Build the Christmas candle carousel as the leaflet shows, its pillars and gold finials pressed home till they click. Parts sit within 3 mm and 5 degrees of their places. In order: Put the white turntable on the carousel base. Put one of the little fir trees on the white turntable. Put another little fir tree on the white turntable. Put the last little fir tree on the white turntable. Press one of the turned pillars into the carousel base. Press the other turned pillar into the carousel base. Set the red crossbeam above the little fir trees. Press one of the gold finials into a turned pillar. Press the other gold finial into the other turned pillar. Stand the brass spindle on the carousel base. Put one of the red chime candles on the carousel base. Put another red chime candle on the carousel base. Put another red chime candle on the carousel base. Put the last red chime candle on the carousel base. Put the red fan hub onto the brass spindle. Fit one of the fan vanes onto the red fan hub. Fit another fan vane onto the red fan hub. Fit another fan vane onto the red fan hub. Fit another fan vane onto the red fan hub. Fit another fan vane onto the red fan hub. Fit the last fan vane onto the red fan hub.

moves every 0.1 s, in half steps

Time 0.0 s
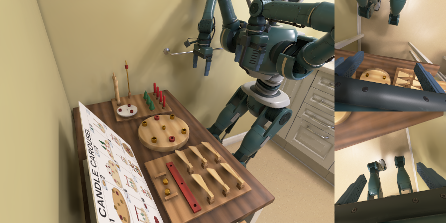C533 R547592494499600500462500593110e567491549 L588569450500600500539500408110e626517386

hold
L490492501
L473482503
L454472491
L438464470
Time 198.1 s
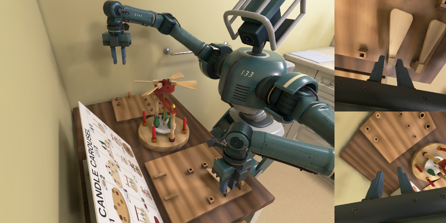C533 R450573464500600501600500492030e501539514 L555637347503600494590500543025e621577318

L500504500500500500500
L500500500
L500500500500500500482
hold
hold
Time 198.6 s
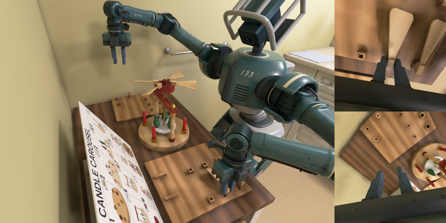C533 R450573464500600501600500492030e501539514 L555637347503600494590500543013e621577318

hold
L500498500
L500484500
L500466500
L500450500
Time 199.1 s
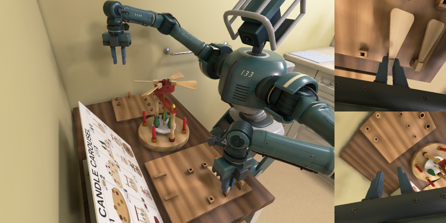C533 R450573464500600501600500492030e501539514 L555634347503600494590500543011e622577318

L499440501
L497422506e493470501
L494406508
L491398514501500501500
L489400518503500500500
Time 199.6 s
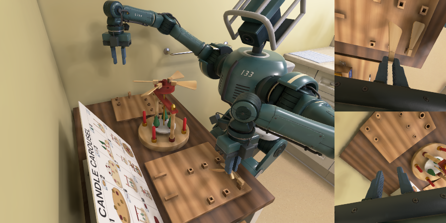C533 R450573464500600501600500492030e501539514 L554612348502600494590501543011e619570318

L485400525
L478402533
L472408544e448438517
L466414552501500501500e452420527
L462422559e454416536
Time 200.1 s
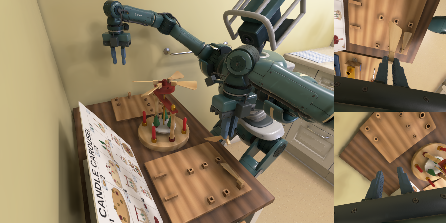C533 R450573464500600501600500492030e501539514 L547586358502600495590500543011e606554322

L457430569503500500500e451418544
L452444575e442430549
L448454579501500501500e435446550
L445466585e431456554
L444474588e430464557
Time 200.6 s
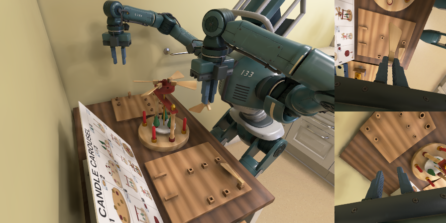C533 R450573464500600501600500492030e501539514 L534571378502600496590500543011e589537336

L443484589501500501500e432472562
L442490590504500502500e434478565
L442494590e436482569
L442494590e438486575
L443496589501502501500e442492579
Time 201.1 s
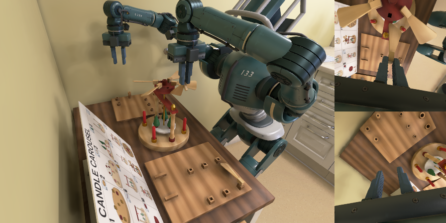C533 R450573464500600501600500492030e501539514 L517568402501600497590500543011e570530354

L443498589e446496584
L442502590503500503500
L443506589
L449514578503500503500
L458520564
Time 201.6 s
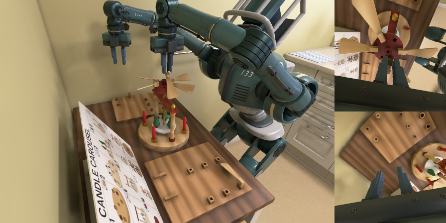C533 R450573464500600501600500492030e501539514 L502568425500600498590501543011e556532378

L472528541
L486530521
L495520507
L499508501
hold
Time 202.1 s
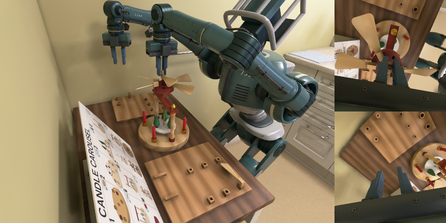C533 R450573464500600501600500492030e501539514 L498574431499600498590501543011e553534383

hold
L501482499
L501462499
L500448500
L500446497
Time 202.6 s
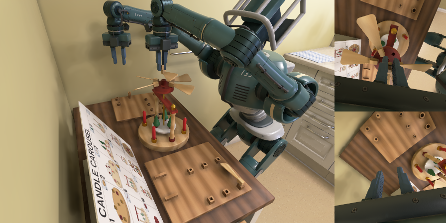C533 R450573464500600501600500492030e501539514 L498567431499600499590501543011e553533386

L502454485499488499500
L504466475496476498500
L506478468494468497500
L506488468493464495500
L507496469492464494500
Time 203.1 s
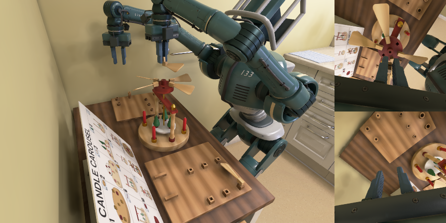C533 R450573464500600501600500492030e501539514 L499558425502600495579501562011e556530387

L507498469493464493500
L507498469495462494500
L507498469495462494500
L507500469493464493500
L506502471496462493500e506492495
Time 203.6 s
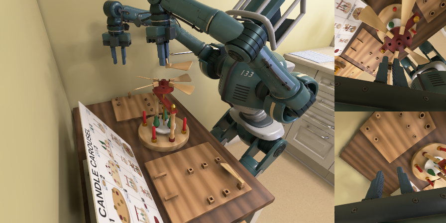C533 R450573464500600501600500492030e501539514 L501558417511599492552501585011e556529385

L507502472496462493500e511488498
L509500471496464493500e511488498
L509502471496464493500e511488498
R501498499 L507502472498462491500e511490498
R507484493500496503500 L507502472498462491500e509490498
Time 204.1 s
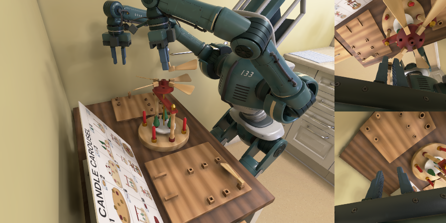C533 R450573464500600501600500492030e501539514 L504559409520598495519501598011e559526385

R516468485501490504500 L507502472499464493500e509492495
R525464480505482509500 L508504474500464492500e509494492
R531466475506474513500 L508504474500462492500e506496492
R531470472505468514500 L506504473500462492500e506496489
R533474471505466514500 L506504473500464492500e505498485
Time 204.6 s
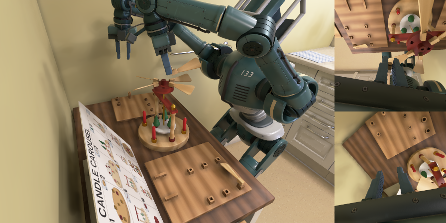C533 R456565459490599503599509512030e504534514 L506559401528596504484501599011e561525383

R533476471503466516500 L506504473502462493500
R533478471502466514500 L507504475502462493500
R534478469502466514500 L505504476503464492500
R533480468501468516500 L504504475503464492500
R534480466499468517500 L504504475505462493500e506508462
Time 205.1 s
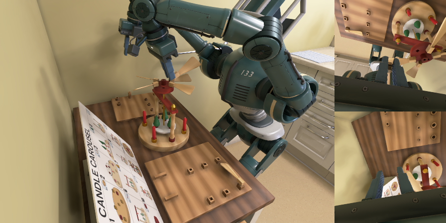C533 R465559450475597500588523542030e507530515 L507561395531594517450501587011e563525376

R534480466499466514500 L504504475505462493500e511508461
R534482466499466514500 L504504475505464493500
R534482466498466515500 L503504476505464493500e515504463
R536482468495466515500 L503502476506464495500e516508456
R536482465494466514500 L503504476506462495500
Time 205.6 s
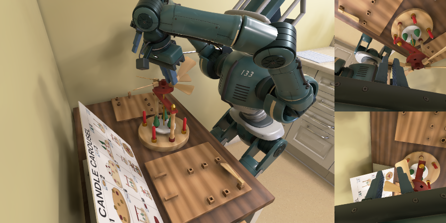C533 R475554441463592488566535567030e509528517 L509562388528591532423501564011e566527365

R536482465494466514500e510494508 L501504475506462495500
R536482465494466514500e510494508 L501502475507464496500e525504462
R536482465492466512500 L503502473506462497500e528508453
R536482465492466512500 L501504475506462497500
R537484464492466512500 L501504475509466498500
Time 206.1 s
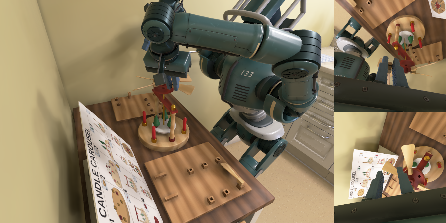C533 R485549432458585470536547581030e511527519 L509563381517587546406501533011e574528354

R537484464491466511500 L501504472507470499500
R537484464490466509500 L503504468504478499500e522514467
R537484464490466509500 L503504470501486499500e514516471
R537484464490466509500 L501504480501492499500e508508485
R537486464490466509500 Le503502497
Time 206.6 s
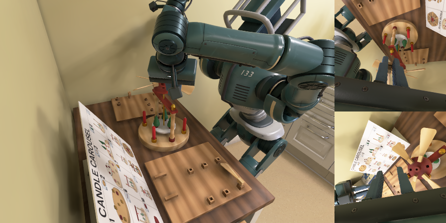C533 R496544422463578449504556583030e510529519 L510564374509585552401501515011e579530347

R537486464488466508500
R539486462487466506500
R539486462487464506500
R539488462487466506500e489510494
R539490457487468506500e489508488
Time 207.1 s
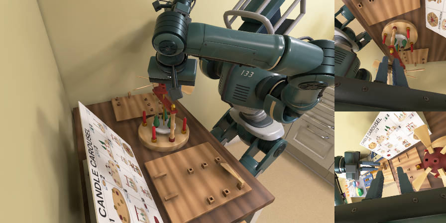C533 R506541412477569431475564572030e507532518 L510564374508585552401501515011e579530347

R539494454488470505500e487508479
R529502458493480501500
R517506465496490501500
R508506479
hold
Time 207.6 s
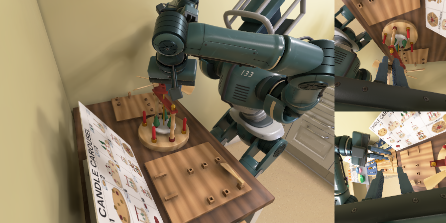C533 R513541402487564424462567563030e504533512 L510564374508585552401501515011e579530347

R500500500
hold
R500502500
R499512493
R497524484499498499500
R496528477
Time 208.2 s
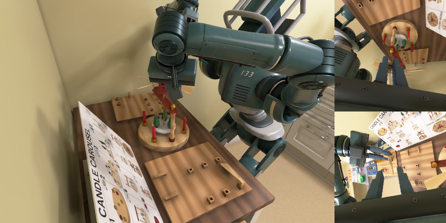C533 R513544400488564424462568563030e504534511 L510564374508585552401501515011e579530347

R494528473
R494526470
R496524471
R496522474
R497518479
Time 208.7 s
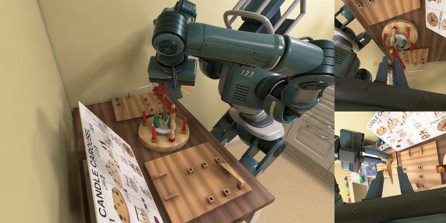C533 R511551393488563424462568563030e502535505 L510564374508585552401501515011e579530347

R498510489
hold
hold
R500500500499498501470
hold
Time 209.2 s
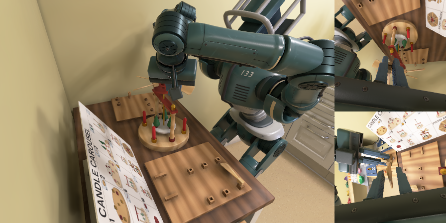C533 R511552391488563423461568562022e501535504 L510564374508585552401501515011e579530347

R500498500500500500500
hold
hold
hold
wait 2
L500500500500500500514
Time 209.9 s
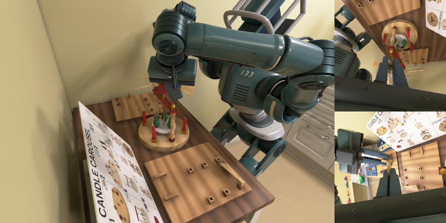C533 R511552391488563423461568562002e501535504 L510564374508585552401501515011e579530347

hold
hold
hold
L500492494
L499478487
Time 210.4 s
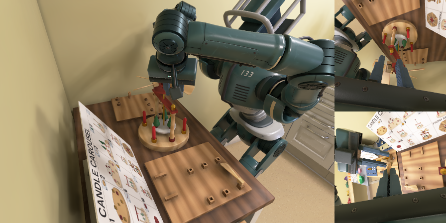C533 R511552391488563423461568562002e501535504 L510563373508585552401501515025e579530347

L498466486504500499500
L498464491511500498500
L500472497517498498500
L501482501516498497500
R500500500499506493500 L501490504511500498500
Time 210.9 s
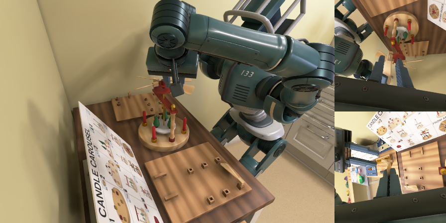C533 R511552391488563423462568562002e501535504 L510555371509579561401501514025e576532347

R500500500497516481500 L501496504
R500500500495528467500e508488503
R500500500493540450500
R501500501490550439500
R500500500488560427500
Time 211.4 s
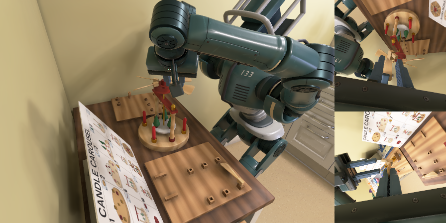C533 R511552391488563423517577561002e503533505 L510555372509578562401501514025e576532347

R500500500488564422500e515482505
R500500500487564420500
R500500500487566420500
R500502500488566422500
R501500499488564422500
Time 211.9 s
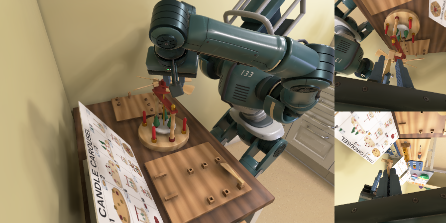C533 R511552391488564424590539518002e507529506 L510555372509578562401501514025e576532347

R500500500487564420500e521478505
R499500501486566421500
R500500500487566423500
R500500500490564423500
R500500500488562424500
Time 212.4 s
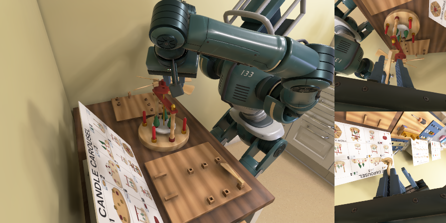C533 R511552391488563424585467459002e512523508 L510555372509578562401501514025e576532347

R500500500489556431500
R500500500490548441500
R500500500493540453500
R500500500495530464500
R500500500497520476500
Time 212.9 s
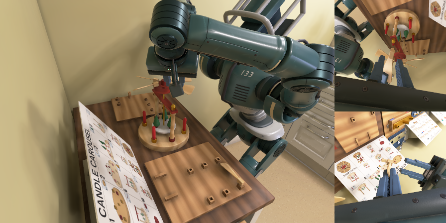C533 R511552391488563424541433438002e517519508 L510555372509578562401501514025e576532347

hold
hold
hold
L498512510500498500500
L497526521501498501500
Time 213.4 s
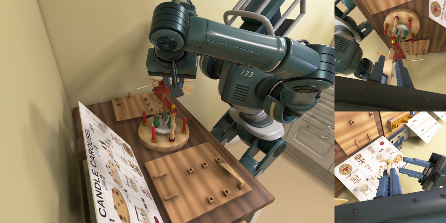C533 R511552391488563424539432437002e518518508 L510557373509578562401501513025e577532347

L499532525
L503532524
L503528521
L503522519
L502514511
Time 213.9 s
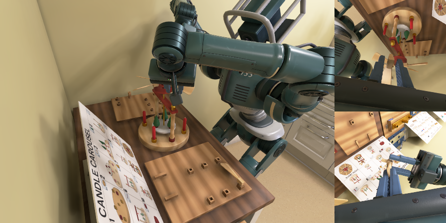C533 R511552391488563424539432437002e518518508 L510564379509578562401500513025e579533344

hold
L500500500
L499500499500500500482
L500500500
hold
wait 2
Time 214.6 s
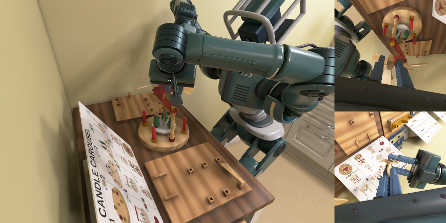C533 R511552391488563424539432437002e518518508 L510565379508578562401500513022e579533344

hold
hold
hold
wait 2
R500500500499500499522
hold
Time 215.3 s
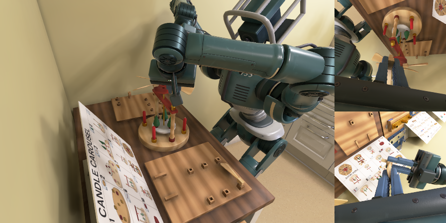C533 R511552391488563423539432438010e517519508 L510565379509578562401500513011e579533344

R500500500500500500500
hold
hold
hold
R502494509
R504482523
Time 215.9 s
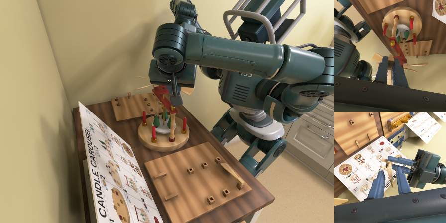C533 R511551392488563424539432438024e518519508 L510565379508578562401500513011e579533344

R505470538
R506464546
R496468555504500499500
R475480568511500498500e500514545
R454496577519500494500
